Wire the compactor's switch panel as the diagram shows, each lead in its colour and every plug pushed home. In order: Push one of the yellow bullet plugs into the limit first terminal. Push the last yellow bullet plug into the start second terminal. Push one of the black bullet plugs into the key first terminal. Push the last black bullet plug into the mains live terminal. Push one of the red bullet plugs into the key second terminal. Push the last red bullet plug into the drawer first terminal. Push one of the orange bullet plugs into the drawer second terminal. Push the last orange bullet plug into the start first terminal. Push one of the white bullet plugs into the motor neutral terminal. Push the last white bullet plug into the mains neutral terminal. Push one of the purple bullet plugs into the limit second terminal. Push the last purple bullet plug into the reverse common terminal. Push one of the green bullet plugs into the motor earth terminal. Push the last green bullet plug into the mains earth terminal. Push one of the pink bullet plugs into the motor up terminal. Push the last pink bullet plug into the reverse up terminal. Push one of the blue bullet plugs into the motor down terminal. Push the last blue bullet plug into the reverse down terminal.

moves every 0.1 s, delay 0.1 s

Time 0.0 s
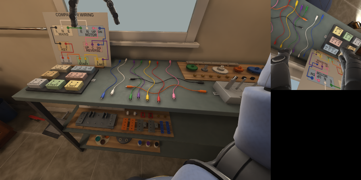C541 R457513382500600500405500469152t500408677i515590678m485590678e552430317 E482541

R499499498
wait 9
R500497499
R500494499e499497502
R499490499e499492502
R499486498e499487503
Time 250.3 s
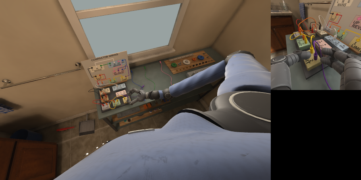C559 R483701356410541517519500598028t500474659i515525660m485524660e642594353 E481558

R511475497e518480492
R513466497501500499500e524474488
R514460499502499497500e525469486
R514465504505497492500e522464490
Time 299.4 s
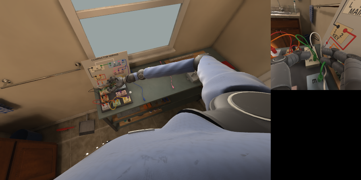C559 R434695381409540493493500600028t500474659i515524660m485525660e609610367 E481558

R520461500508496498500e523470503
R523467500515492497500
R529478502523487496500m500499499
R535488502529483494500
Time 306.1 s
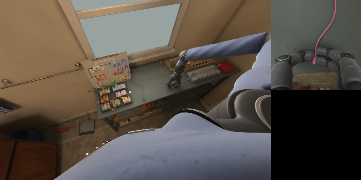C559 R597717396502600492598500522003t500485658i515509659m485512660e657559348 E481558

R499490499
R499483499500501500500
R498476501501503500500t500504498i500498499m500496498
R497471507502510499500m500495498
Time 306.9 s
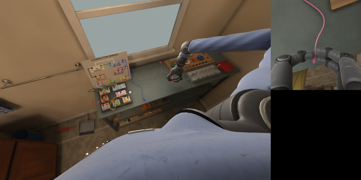C559 R594699404502600496599497489002t500485659i515508659m485511660e660554345 E481558

R489466529505539497500i500496499e491492511
R489466529505539498500t500508495i500496498m500492496
R489466528505539498500
R491470523504540499500
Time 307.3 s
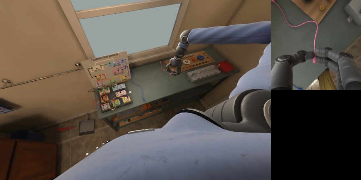C559 R590684416504600501577497437001t500486659i515506659m485511660e658551348 E481558

R492476519503540500500t500510495i500496498m500491496
R495483513501539502500e494497508
R496487508499539502500t500510493i500495497m500490495
R497490506498539502500t500511493i500494497m500489495
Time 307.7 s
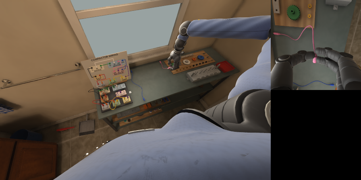C559 R587675424503600501528500404000t500486660i515506659m485512661e655549351 E481558

R497491505497539502500
R498491505496539501500t500512492i500494497m500488494
R497491504496538501500
R496491504496538500500t500513491i500494496m500487493
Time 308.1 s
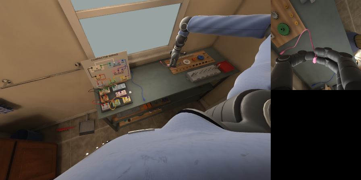C559 R586672427499600495471495405000t500486660i515505658m485512661e653550353 E481558

R496490505496539499500
R497491505495540499500e491489510
R497491505494539499500t500515491i500493496m500486493e488480512
R498489505494539498500e490487510
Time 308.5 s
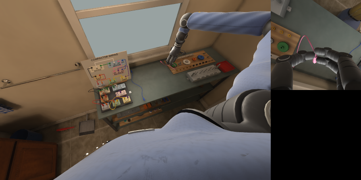C559 R585669429495599489423490437000t500486660i515504658m485511661e651548355 E481558

R497490504494539497500t500515490i500493496m500485493
R498492504493539497500t500516489i500492495m500484492
R497491505493538496500e489491511
R497490505493538496500t500517488i500491495m500483491e486486511
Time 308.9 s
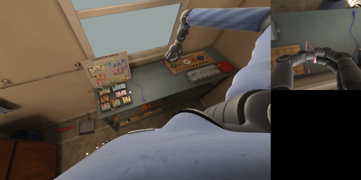C559 R584666431491598484402489484000t500487660i515504658m485512661e648546358 E481558

R496487505493538495500e488487510
R494483503493535496500e491492507
R491473504494532497500t500519487i500490494m500482490e495488504
R487463502496528498500e499486500
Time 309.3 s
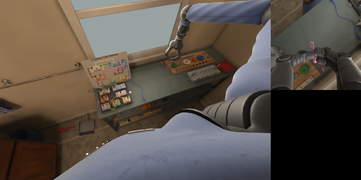C559 R582659434486597479410497544000t500487660i515503658m485512661e644539360 E481558

R483452501498524500500t500520486i500490493m500481490e503486496
R481446500498522501500e505487494
R480444499498521501500t500521485i500489492m500480489e505489494
R478446499498520502500e505490494
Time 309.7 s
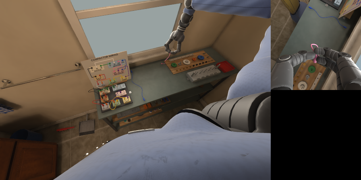C559 R575640435479596482432499573000t500487660i515503659m485512661e647534358 E481558

R475450497498519503500t500521484i500488492m500479488
R470461492498516505500
R463473486498513507500t500522483i500487491m500478487
R456485479499511509500
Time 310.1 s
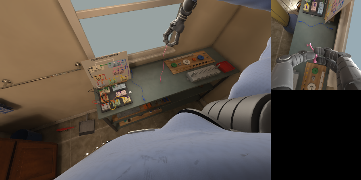C559 R563621434470594487454497589000t500487660i515503659m485512661e650530354 E481558

R451494474500509510500
R451502472500508511500
R451510473500508512500
R454520475500508512500e513520489
